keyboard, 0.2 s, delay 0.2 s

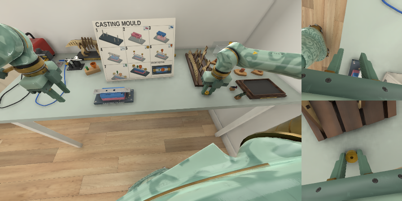R 307 417 363, 1 100 0, 99 -1 -12, 26. L -362 321 265, 0 100 0, -7 0 100, 38. Base. Camera 430, 0 80 59, 100 0 0

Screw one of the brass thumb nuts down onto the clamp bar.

R> a25 r26 s1 q3 x25
